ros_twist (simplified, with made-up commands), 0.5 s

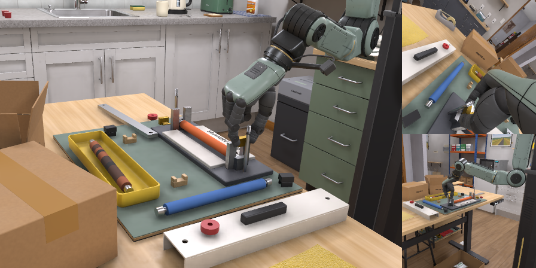R 457 270 94, 4 -12 -99, 93 37 -1, 11, tips 20 35 148, 21 77 150, 8 54 76, -13 51 68. Base. Camera 714 1079 421, -19 -91 -36, -98 18 5

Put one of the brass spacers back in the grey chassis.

twist: {linear: {x: 0.001, y: -0.001, z: -0.017}, angular: {x: 0.07, y: 0.02, z: 0.00}}
gripper: {position: 0.000}
thumb: {thumb_x: 0.000, thumb_y: 0.000, thumb_z: 0.000}
index: {index_x: 0.000, index_y: 0.000, index_z: 0.000}
middle: {middle_x: 0.000, middle_y: 0.000, middle_z: 0.000}
ring: {ring_x: 0.000, ring_y: 0.000, ring_z: 0.000}
cmd_vel: {linear: {x: 0.000, y: 0.000}, angular: {z: 0.000}}
